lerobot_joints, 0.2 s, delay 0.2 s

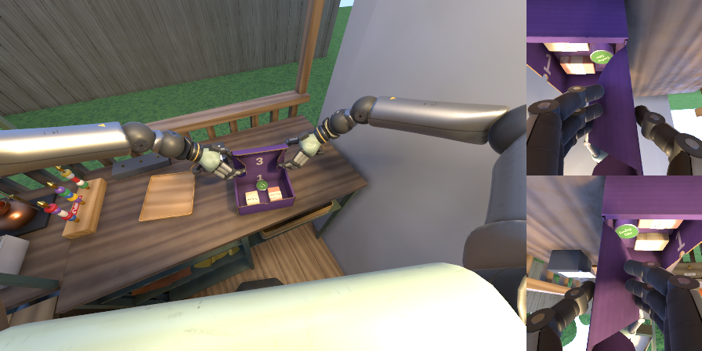R joints 96 53 -113 95 -33 35 -43, 570 -144 158, 2 75 -66, -99 -7 -11, 31, tips 0 -29 145, 23 20 147, 0 20 147, -23 31 147. L joints 98 45 -118 106 -21 15 -22, 557 36 159, 13 -73 -67, 99 8 10, 33, tips 0 30 145, 23 -20 146, 0 -21 146, -23 -32 146. Torso joints 762. Base. Head -7 53. Camera 129 -10 658, 59 -7 -80, -12 -99 0
{"right_j1.pos": 95.6, "right_j2.pos": 53.2, "right_j3.pos": -113.0, "right_j4.pos": 94.6, "right_j5.pos": -33.2, "right_j6.pos": 34.8, "right_j7.pos": -43.1, "right_grip.pos": 25, "right_thumb_x.pos": 0.0, "right_thumb_y.pos": -29.0, "right_thumb_z.pos": 145.0, "right_index_x.pos": 23.0, "right_index_y.pos": 19.9, "right_index_z.pos": 146.6, "right_middle_x.pos": 0.0, "right_middle_y.pos": 20.1, "right_middle_z.pos": 146.6, "right_ring_x.pos": -23.0, "right_ring_y.pos": 30.7, "right_ring_z.pos": 147.2, "left_j1.pos": 98.5, "left_j2.pos": 45.1, "left_j3.pos": -118.3, "left_j4.pos": 105.9, "left_j5.pos": -20.5, "left_j6.pos": 14.9, "left_j7.pos": -22.2, "left_grip.pos": 26, "left_thumb_x.pos": 0.0, "left_thumb_y.pos": 30.1, "left_thumb_z.pos": 144.6, "left_index_x.pos": 23.0, "left_index_y.pos": -20.2, "left_index_z.pos": 146.4, "left_middle_x.pos": 0.0, "left_middle_y.pos": -20.7, "left_middle_z.pos": 146.3, "left_ring_x.pos": -23.0, "left_ring_y.pos": -31.8, "left_ring_z.pos": 146.1, "t1.pos": 762.0, "forward.pos": 0.0, "left.pos": 0.0, "turn_left.pos": 0.0, "pan.pos": -7.2, "tilt.pos": 53.0}

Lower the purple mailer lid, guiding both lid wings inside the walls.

{"right_j1.pos": 95.3, "right_j2.pos": 53.0, "right_j3.pos": -112.7, "right_j4.pos": 95.2, "right_j5.pos": -32.6, "right_j6.pos": 33.2, "right_j7.pos": -43.1, "right_grip.pos": 21, "right_thumb_x.pos": 0.0, "right_thumb_y.pos": -29.4, "right_thumb_z.pos": 144.9, "right_index_x.pos": 23.0, "right_index_y.pos": 12.0, "right_index_z.pos": 146.6, "right_middle_x.pos": 0.0, "right_middle_y.pos": 15.4, "right_middle_z.pos": 146.6, "right_ring_x.pos": -23.0, "right_ring_y.pos": 30.6, "right_ring_z.pos": 146.2, "left_j1.pos": 98.1, "left_j2.pos": 44.5, "left_j3.pos": -118.0, "left_j4.pos": 105.8, "left_j5.pos": -20.0, "left_j6.pos": 13.8, "left_j7.pos": -22.6, "left_grip.pos": 23, "left_thumb_x.pos": 0.0, "left_thumb_y.pos": 30.6, "left_thumb_z.pos": 144.6, "left_index_x.pos": 23.0, "left_index_y.pos": -12.4, "left_index_z.pos": 146.4, "left_middle_x.pos": 0.0, "left_middle_y.pos": -17.0, "left_middle_z.pos": 146.2, "left_ring_x.pos": -23.0, "left_ring_y.pos": -31.9, "left_ring_z.pos": 146.2, "t1.pos": 761.9, "forward.pos": 0.0, "left.pos": 0.1, "turn_left.pos": 0.0, "pan.pos": -7.3, "tilt.pos": 53.1}
